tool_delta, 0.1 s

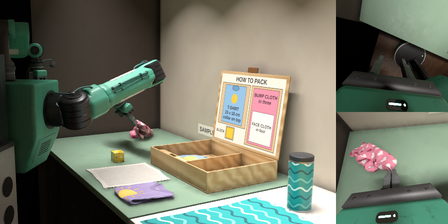R -170 388 2137, 51 77 38, 61 -1 -80, 2. L -598 234 1955, 0 100 0, 66 0 -75, 50. Base. Camera 493, 0 15 99, 100 0 0

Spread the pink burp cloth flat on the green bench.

R509507469504499496498 L500500500 B500500500
